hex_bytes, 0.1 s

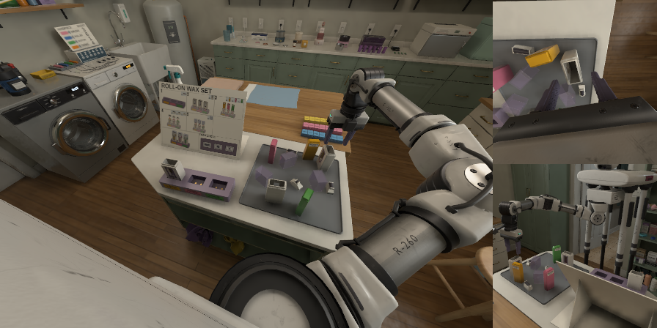R 347 410 496, 1 100 -1, 99 -1 -11, 60. Base. Camera 564, 0 74 68, 100 0 0

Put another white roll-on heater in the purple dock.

80080681380080080073A800800800
